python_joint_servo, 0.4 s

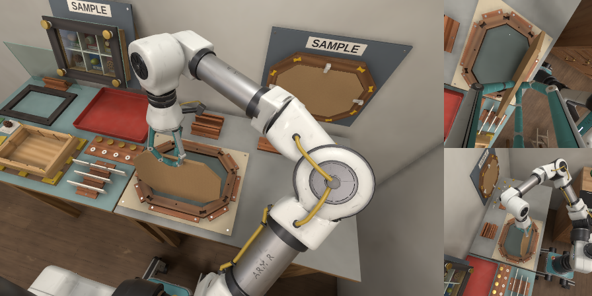R joints 147 28 -107 94 -44 98 64, 443 -33 1053, -18 0 -98, -98 3 18, 4, tips 0 -14 199, 5 4 199, -3 4 200. Torso joints 171. Base. Camera 186 -238 1583, 53 13 -84, 25 -97 1
arm.servo_j([2.568, 0.497, -1.860, 1.646, -0.761, 1.717, 1.118])
arm.gripper.move(0.004)
arm.move_thumb(0.000, -0.014, 0.199)
arm.move_index(0.005, 0.004, 0.199)
arm.move_middle(-0.003, 0.004, 0.200)
torso.move(0.171)
base.move(0.000, 0.000, 0.000)

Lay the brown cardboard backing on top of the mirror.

arm.servo_j([2.393, 0.372, -1.932, 1.287, -0.710, 1.885, 0.914])
arm.move_thumb(0.000, -0.002, 0.196)
arm.move_index(-0.008, -0.005, 0.193)
arm.move_middle(0.011, -0.006, 0.193)
